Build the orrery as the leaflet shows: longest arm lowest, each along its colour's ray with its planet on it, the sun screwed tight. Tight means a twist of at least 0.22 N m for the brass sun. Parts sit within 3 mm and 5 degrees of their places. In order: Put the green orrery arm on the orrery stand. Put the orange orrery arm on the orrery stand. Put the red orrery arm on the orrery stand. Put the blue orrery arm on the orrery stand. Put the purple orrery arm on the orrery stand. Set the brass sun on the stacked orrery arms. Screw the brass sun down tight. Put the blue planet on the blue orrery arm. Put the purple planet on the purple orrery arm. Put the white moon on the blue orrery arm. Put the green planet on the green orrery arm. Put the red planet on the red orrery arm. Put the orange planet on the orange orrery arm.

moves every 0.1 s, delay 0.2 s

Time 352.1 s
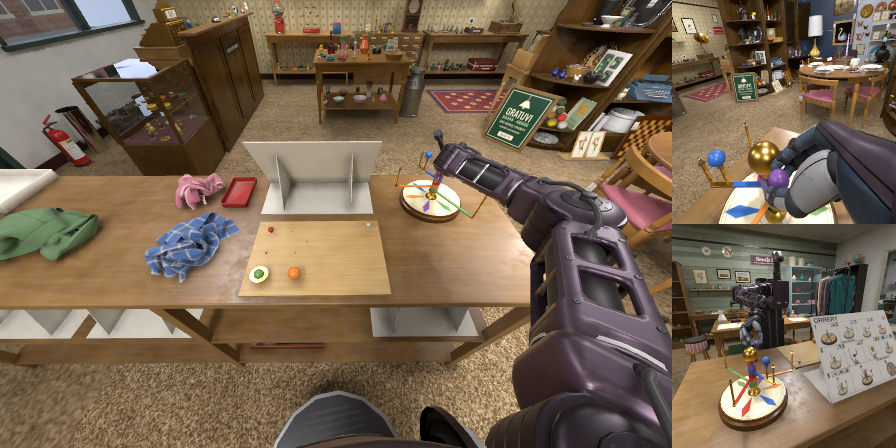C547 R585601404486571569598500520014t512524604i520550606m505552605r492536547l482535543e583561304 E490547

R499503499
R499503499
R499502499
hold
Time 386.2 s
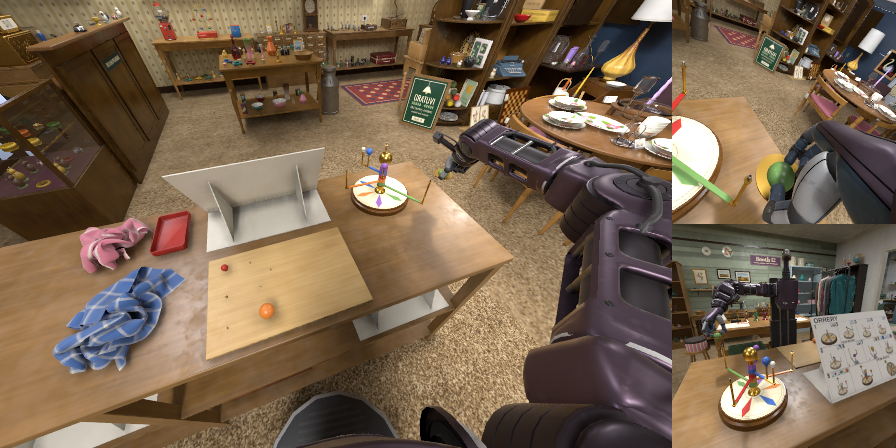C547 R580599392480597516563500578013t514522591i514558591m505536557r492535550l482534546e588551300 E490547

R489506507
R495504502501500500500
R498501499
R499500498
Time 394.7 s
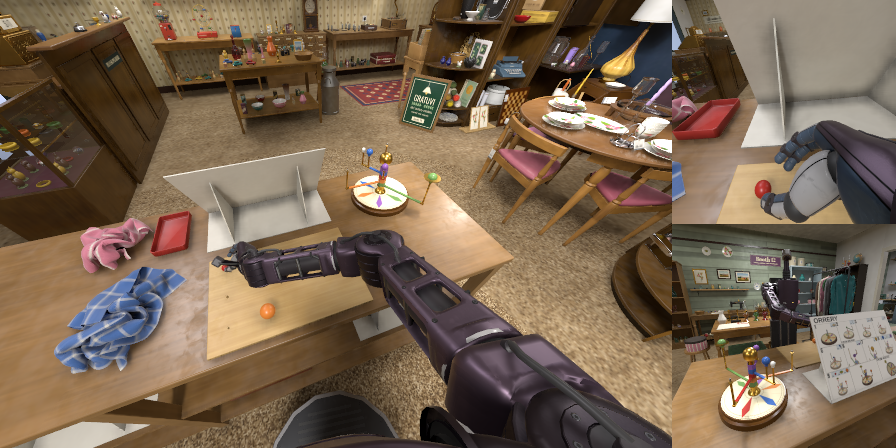C547 R424636338429571499499500600032t513517604i520562605m505562605r492534555l482533550e520588308 E490547

R491508497e492512491
R494509498e495511491
R496508499e495509492
R498505499e498506495
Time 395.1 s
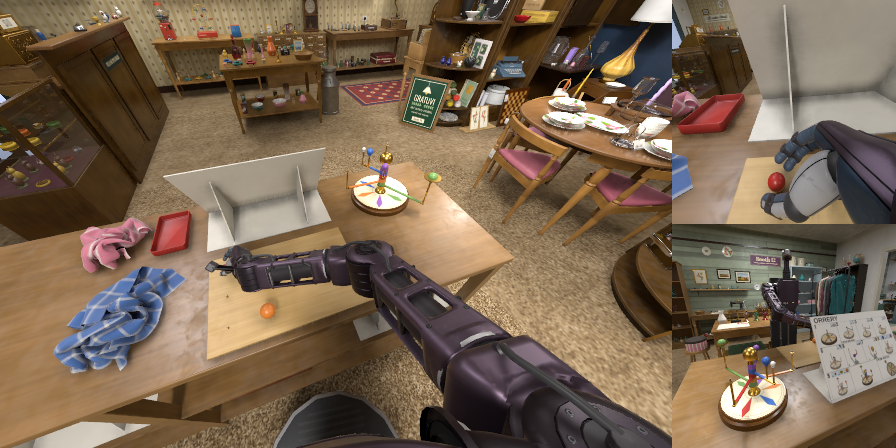C547 R420641337429571499498500600032t513517604i520562605m505562605r492534555l482533550e516592304 E490547

hold
R500500499
hold
Rt500505500i500495500m500495500
hold
Rt500505500i500495500m500495500
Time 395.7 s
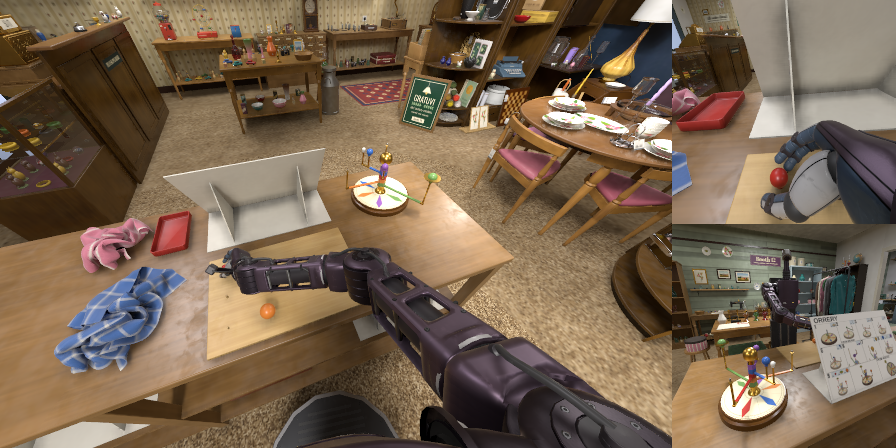C547 R420642337429571499498500600031t513518604i520561605m505561605r492534555l482533550e515594303 E490547

Rt500504500i500495500m500495500
Rt500504500i500495500m500495500
Rt500504500i500495500m500495500
Rt500504500i500494500m500495500
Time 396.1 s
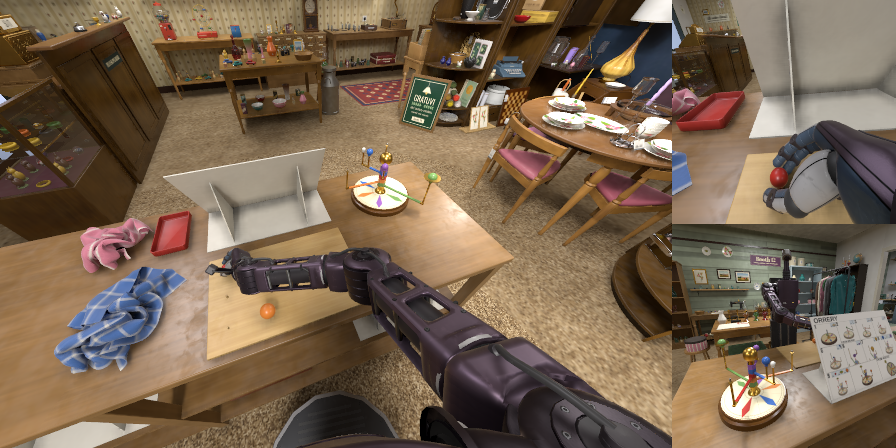C547 R420642337429571499498500600020t513523604i520555605m505556605r492534555l482533550e515594303 E490547

Rt500504500i500499500m500500499
Rt500503499i499498499m500498499
Rt500508497i499496498m499496498r500500498l500500499
Rt501511496i499493497m499493497l501500498
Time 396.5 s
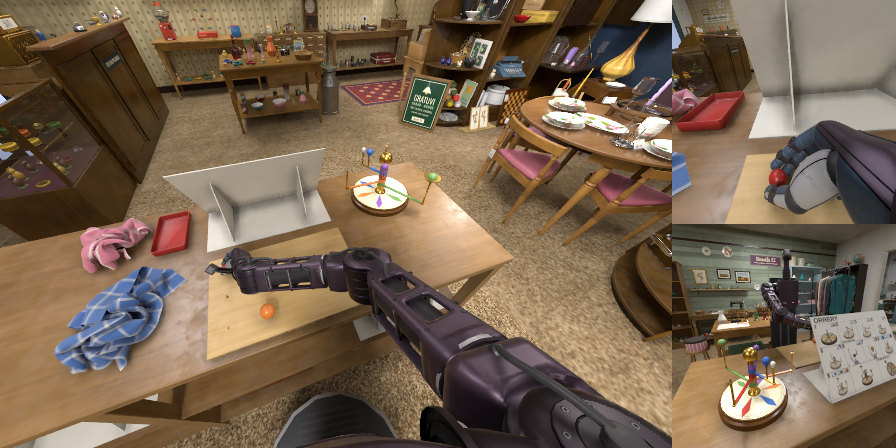C547 R420642337429571499498500600015t513526605i520553606m506554605r492534555l482533550e515594303 E490547

Ri499493498r500500497
Rl501500498
Rm500494498r500500498l500500498
Rr500500498l500500498
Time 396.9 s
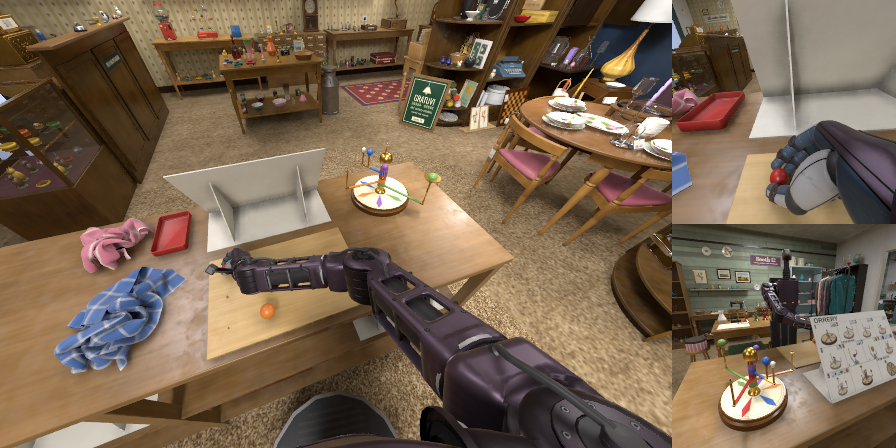C547 R420642337429571499498500600013t513527604i520551605m505553605r492534553l483533548e515594303 E490547

Rt501510497r500500498l500500498
hold
R500497499r500500498l500501498
R500492499t501508498m500495499r500500498
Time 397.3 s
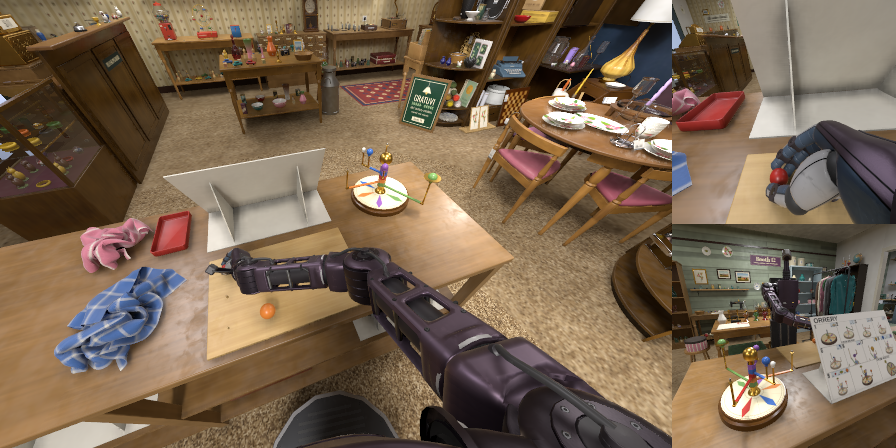C547 R420642337429571499498500600013t513527604i520552605m505553605r492534550l482533545e515594303 E490547

R503486500t500506499i499495499m500496499e507500503
R508482501500501500500r500501499l500501499e512501504
R519478504500504500500t501508498i499496499
R532473508500507500500
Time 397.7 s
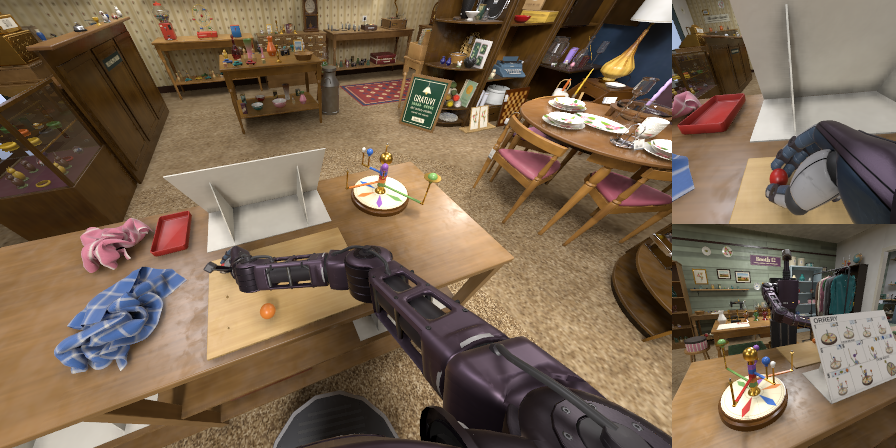C547 R420638337429571499499500600013t513526604i520551605m505552605r492534549l482534544e518593304 E490547

R543470511500509500500
R548468513500510500500t501510497i499495498m500496498r499501499e542487513
R550467513500511500500t501511497m500495498e542483512
R550468513500511500500t501511496e541480510
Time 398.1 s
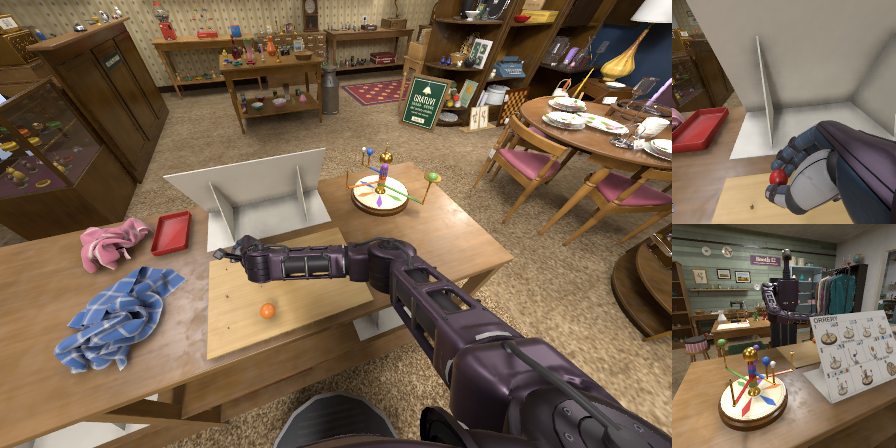C547 R437625342430571508511500599013t513526604i520551605m505552605r492535548l482535543e533590309 E490547

R552471514500511500500r500501499e542480507
R554475514500511500500i499494498e542482503
R556480514500512500500e542486498
R556484515500513499500e541488495
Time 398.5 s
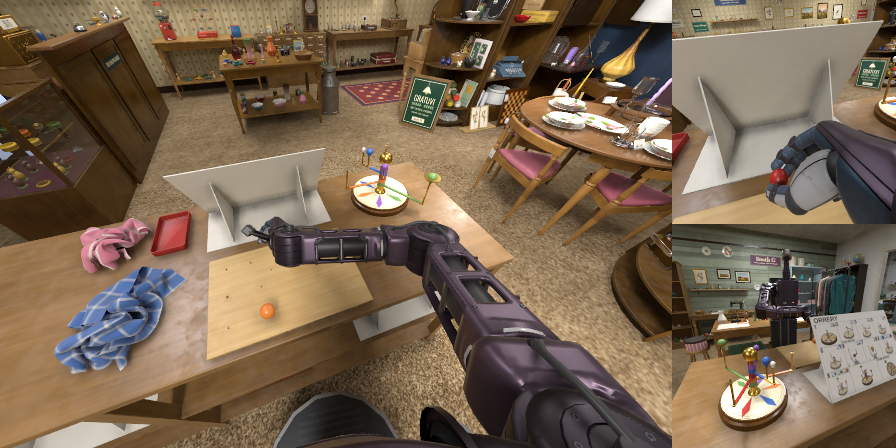C547 R456614347431570517525500597013t513526604i520551605m505552605r491536547l482535543e550582312 E490547

R557489515500513499500e541491491
R558493515500513500500e541492488
R559494516500513500500e540491486
R558494516500513500500e538491484
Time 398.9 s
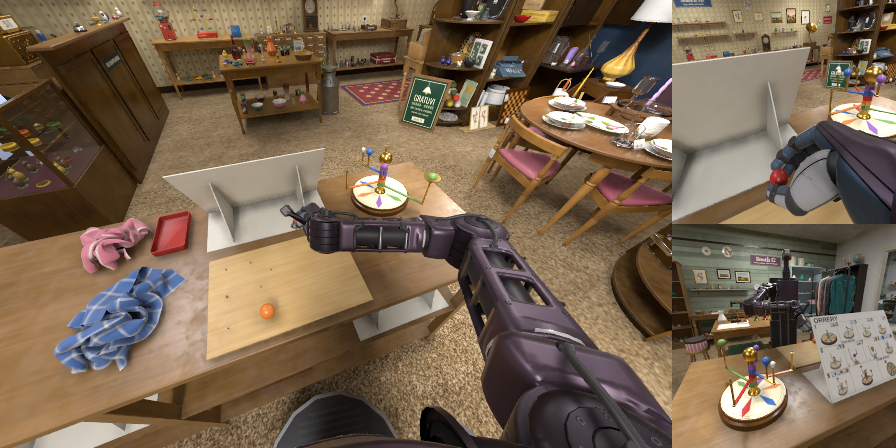C547 R480608354436571529541500591013t513526604i520551605m505552605r492536547l482535543e567578309 E490547

R558494515500512500500t501507499i499496499m500497499e535489483
R557495515500512500500
R557494515500513499500
R557494515500513499500t502508498
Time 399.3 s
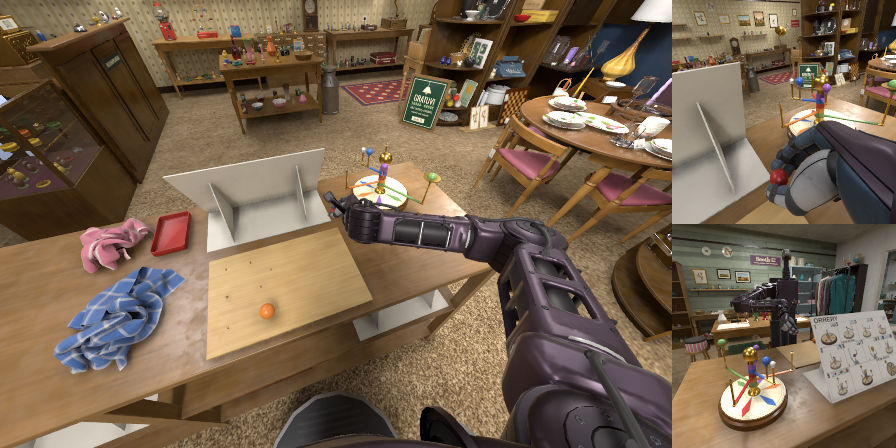C547 R508606362442570542559500581013t513526604i520551605m505553605r492536547l482535543e582574301 E490547

R556494514500513500500e524488482
R552495514500512500500e522488483
R549495513500511500500e518491484
R547495513500510499500e516492485
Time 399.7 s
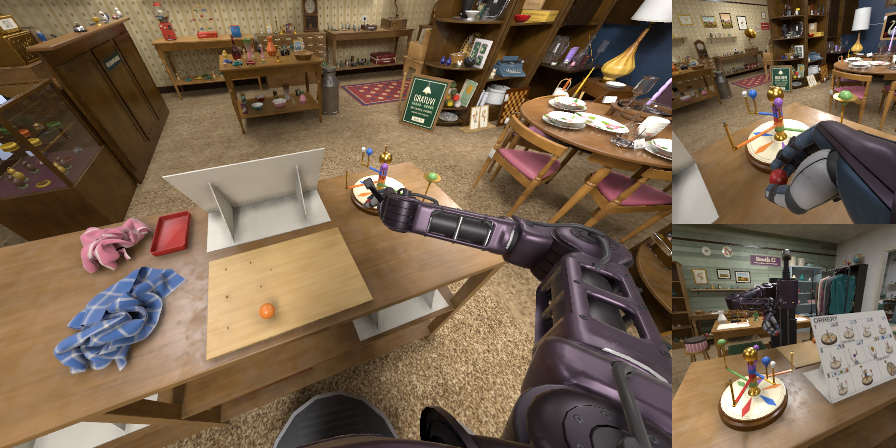C547 R529604368450571550571500570013t513526604i520551605m505553605r492536547l482535543e592570294 E490547

R547495513500510499500e513495486
R545495512500510500500e511496488
R546495512501511500500e510495489
R545495512501511500500
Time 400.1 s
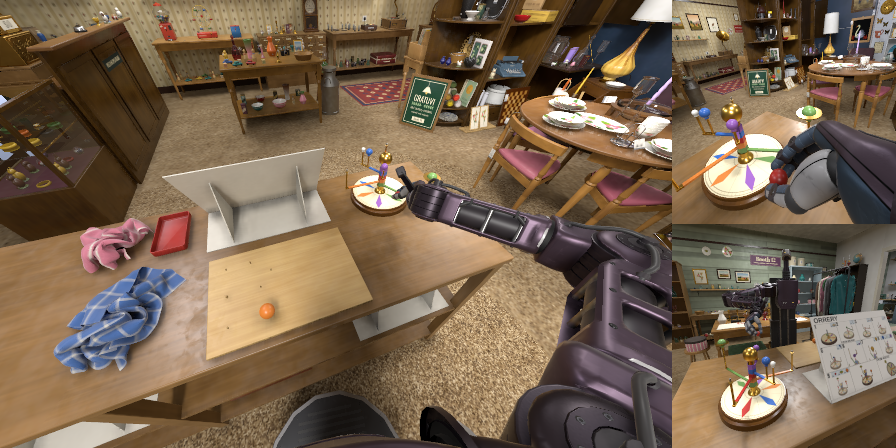C547 R549602374458571557580500559013t513526604i520551605m505553605r492536547l482535543e598568288 E490547

R546495512500511499500
R545495512500510499500
R546495512500510500500
R546495512500510500500
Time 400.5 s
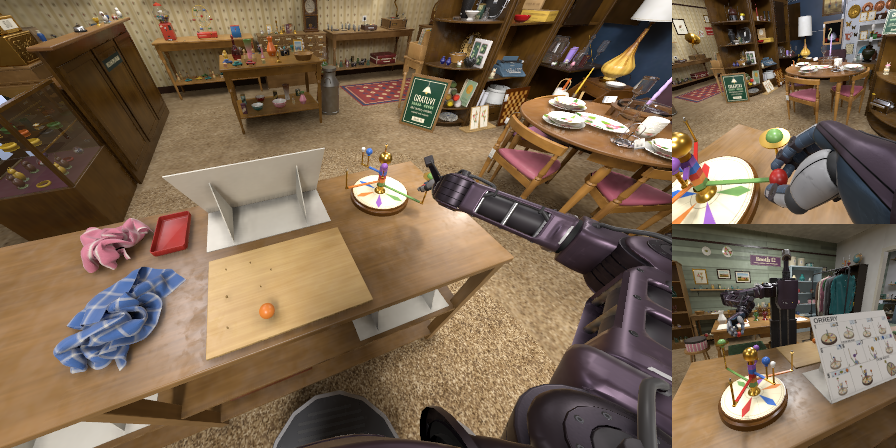C547 R569600379467571562588500547013t513526604i520551605m505553605r492536547l482535543e601565285 E490547

R546495513500510500500
R545494513501511499500t500509497i499495498
R544494512501511499500t500510497i498494498m500496498e497496505
R540495511500509500500t500511496m500495498
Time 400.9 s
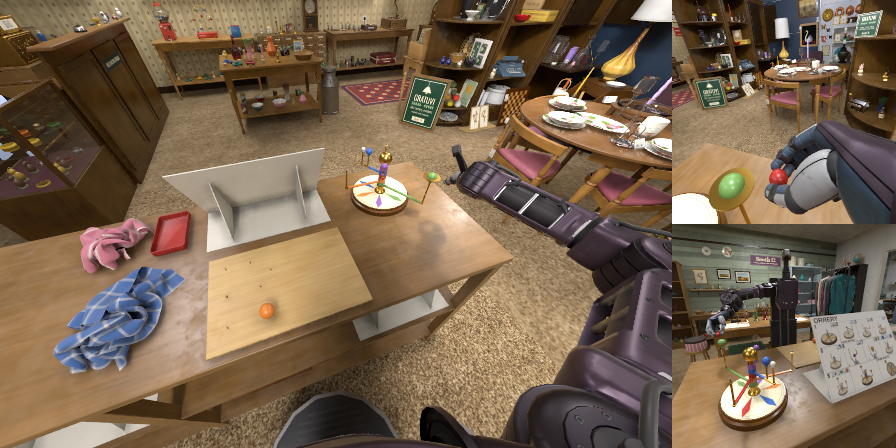C547 R588598385476571566594501534013t513526604i520551605m505553605r492536547l482535543e601565285 E490547

R533496509500507500500
R523497506500506499500i499494498
R513497503t502511497
R504498501t501507499i500496499m500497499
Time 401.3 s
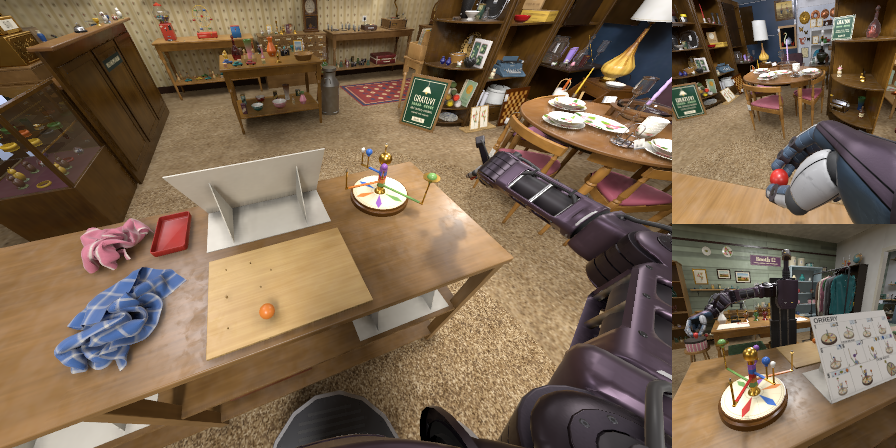C547 R605597390484571569597500522013t512526604i519551605m505553605r492536547l482535543e599564287 E490547

hold
Rt501507498
hold
hold
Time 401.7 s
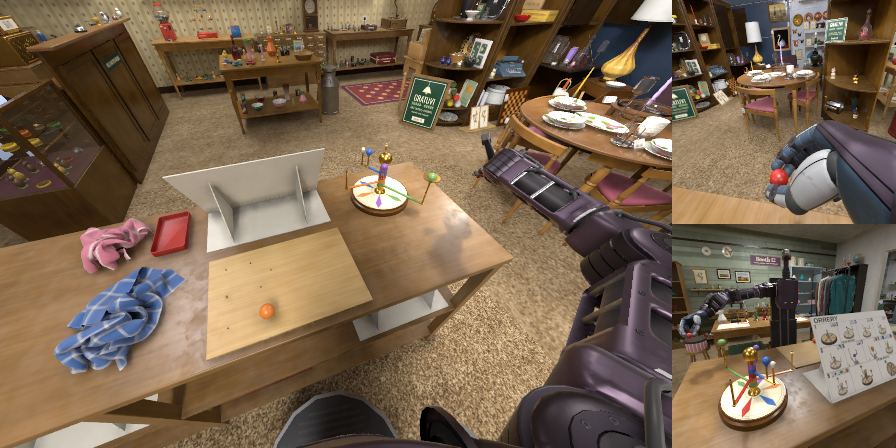C547 R607597390486571569598500520013t513526605i520551605m505553605r492536547l482535543e599564288 E490547

hold
R498498499
hold
R498499499
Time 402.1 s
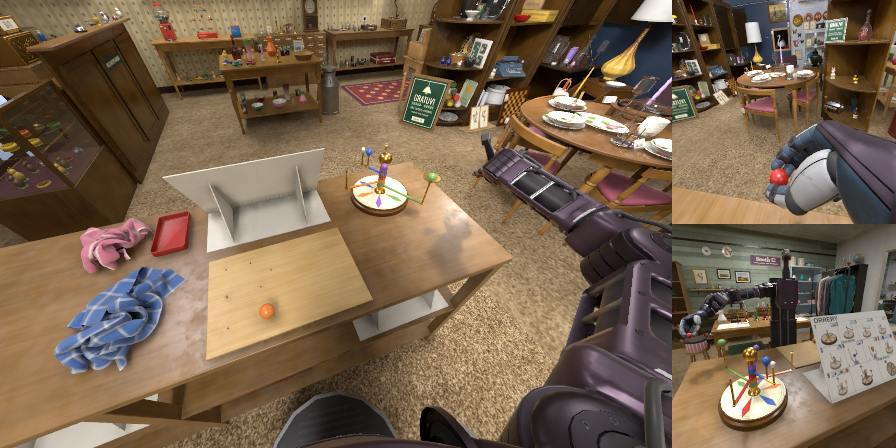C547 R607597390486571569598500520013t513526604i520551605m505553605r492536547l482535543e599564288 E490547

hold
hold
hold
B499496504
B498489512
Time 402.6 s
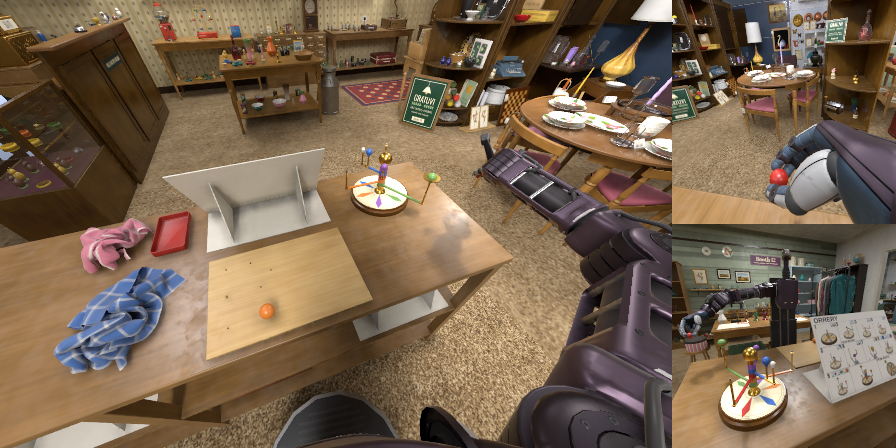C547 R607597390486571569598500520013t513526604i520551605m505553605r492536547l482535543e599564288 E490547

B497480522
R502500499 B496472531
B495465539
B495458547
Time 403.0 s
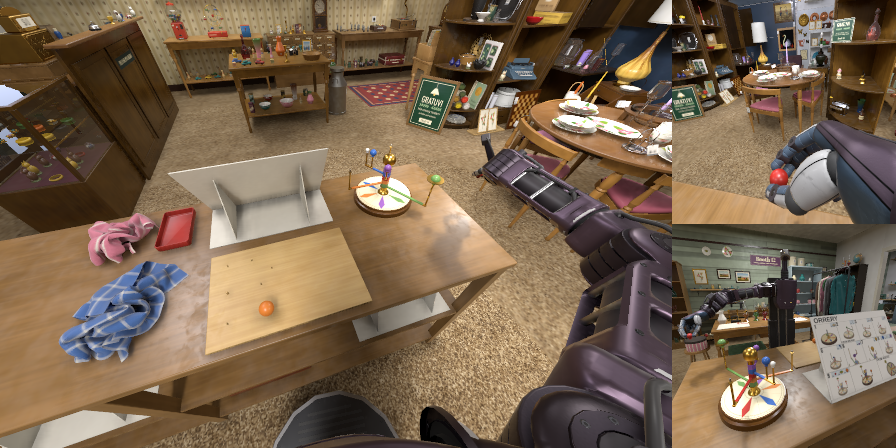C547 R607597390486571569598500520013t513526604i520551605m505553605r492536547l482535543e599564288 E490547

B494453552
B494447559
B494444562
B494441565
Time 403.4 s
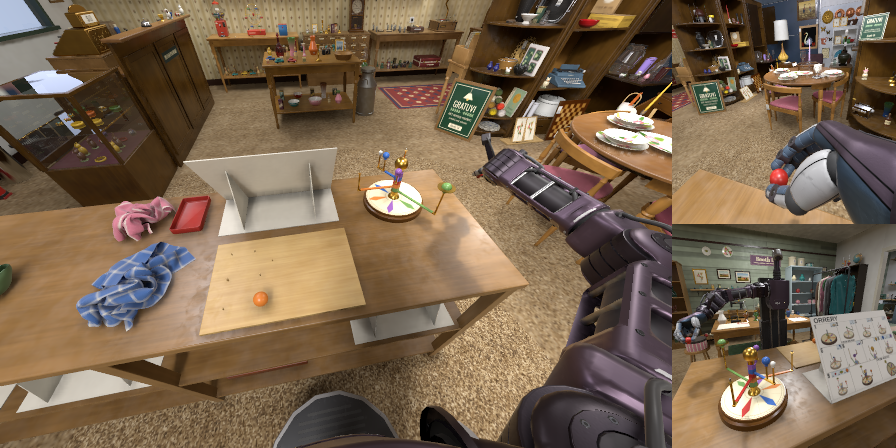C547 R607597390486571569598500520013t513526604i520551605m505553605r492536547l482535543e599564288 E490547

B493440567
B493439568
B493440567
B494442565
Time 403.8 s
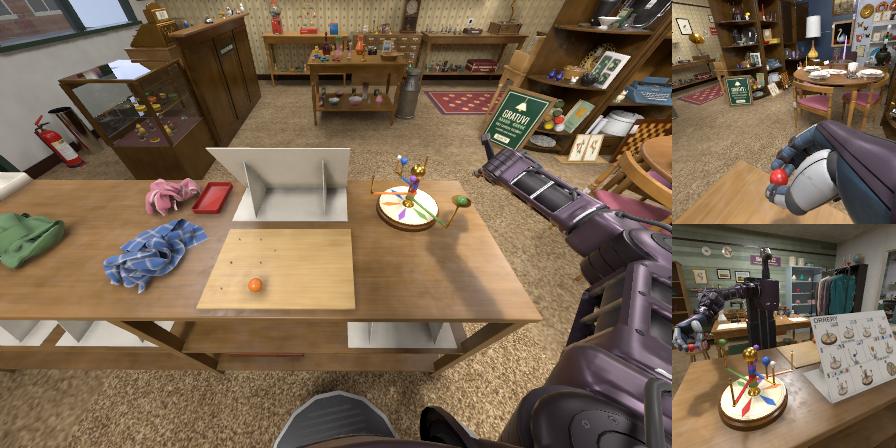C547 R607597390486571569598500520013t513526604i520551605m505553605r492536547l482535543e599564288 E490547

B494446561
B494450555
B494455549
B495462543
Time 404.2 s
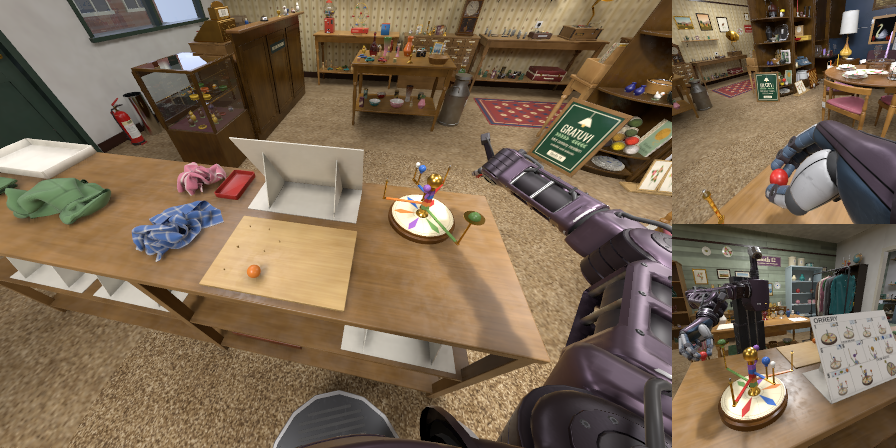C547 R606597390486571569598500520013t513526604i520551605m505553605r492536547l482535543e598564288 E490547

B496470534
B497477526
B498485517
B499494507
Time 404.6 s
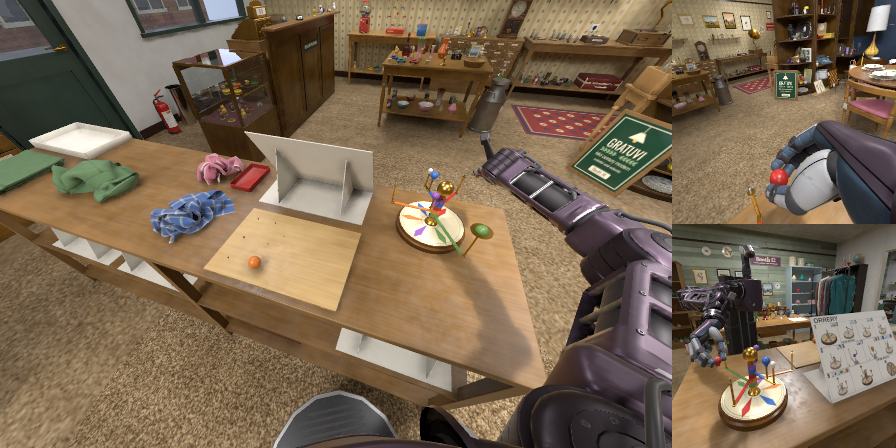C547 R606597390486571569598500520013t513526604i520551605m505553605r492536547l482535543e598564288 E490547

Rt502507498i499495498
hold
hold
hold
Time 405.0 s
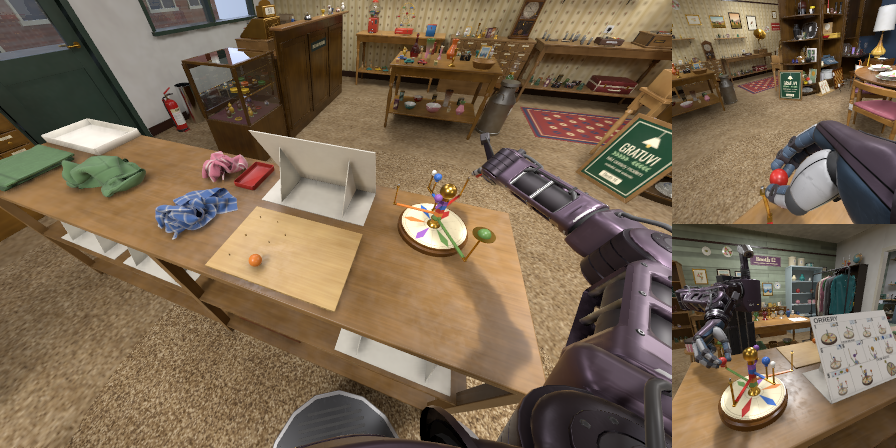C547 R606596390486571569598499520013t513526604i520551605m505553605r492536547l482535543e599564288 E490547

hold
hold
hold
R498502508
R497506517t501509498m500496499
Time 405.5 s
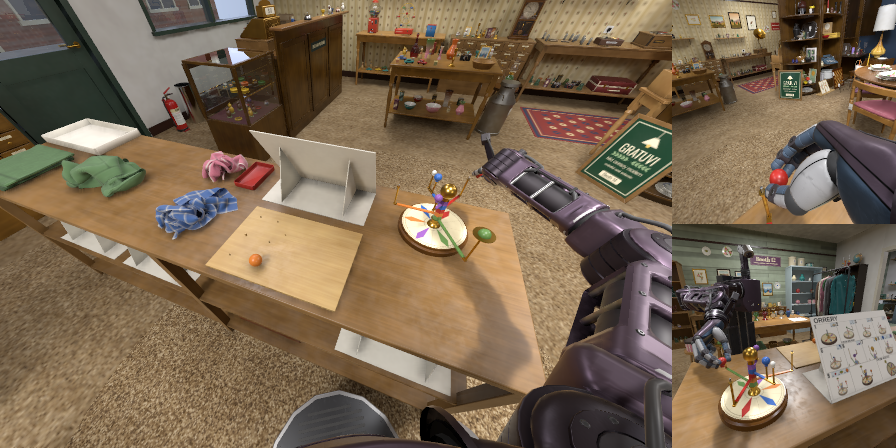C547 R607597390486571569598500520013t513526604i520551605m505553605r492536547l482535543e599564288 E490547

R496509518
R497509512t501511497i498494498m500496498
R499506504m500495498
hold
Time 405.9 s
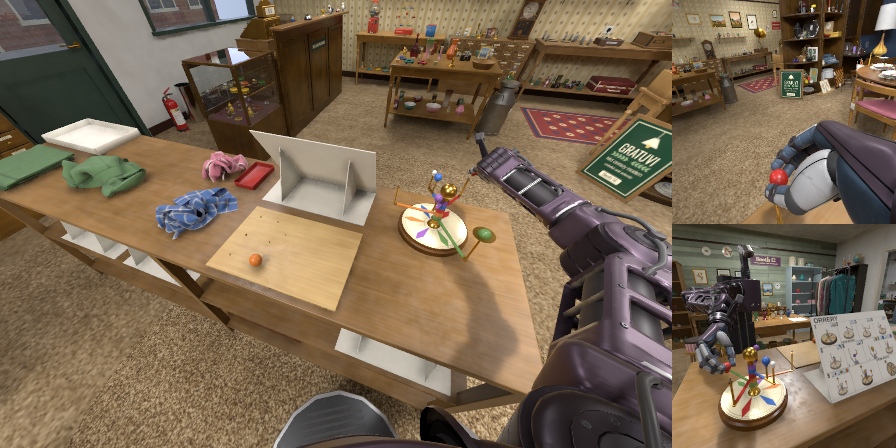C547 R606600396486571569598500520013t513526604i520551605m505552605r492536547l482535543e593566293 E490547

R499500499t501509498i499495499m500496499
R499501500t500508498i500496499m500497499
R499503500
R499503499
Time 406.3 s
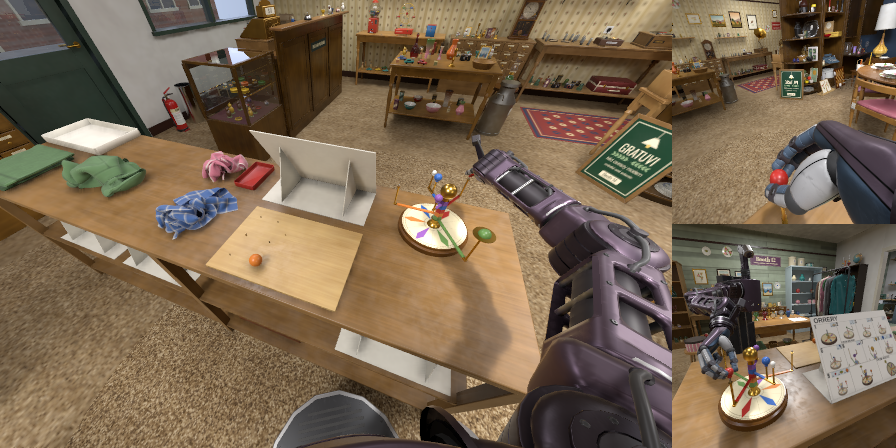C547 R606601397486571569598500520013t513526604i519551605m505552605r492536547l482535543e593567294 E490547

hold
hold
hold
R499502499
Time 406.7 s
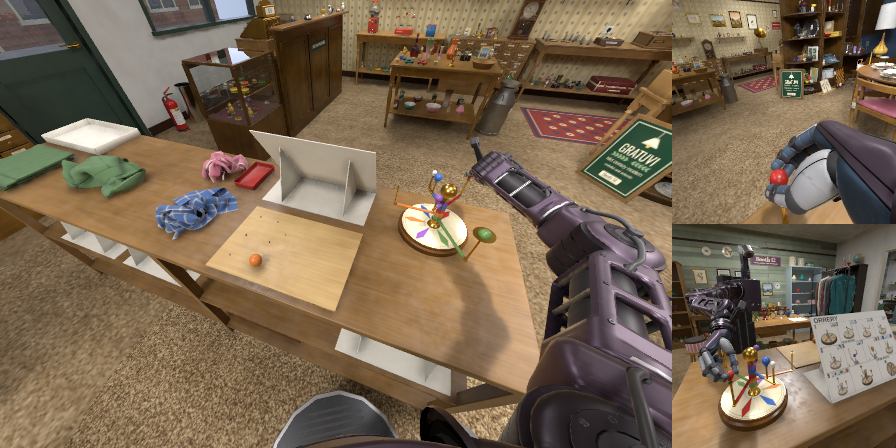C547 R606602397486571569598500520013t513526604i520551605m505553605r492536547l482535543e592567294 E490547

R499504499
hold
Rt501506498i499497499m500497499
Rt500502500i500499500m500499500
Rt500499500i500501500m500501500
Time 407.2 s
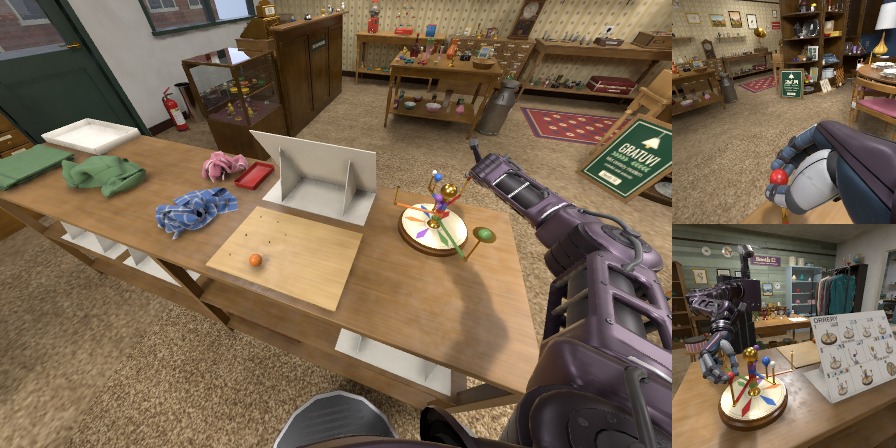C547 R606604397486571569598500520013t513526604i520551605m505553605r492536547l482535543e592568294 E490547

Rt500497500i500503500m500503500
Rt500495500i500505500m500505500
Rt500491500i500510500m500509500r500498502l500500501
Rt500494500i500508500m500506500r500497503l500498505
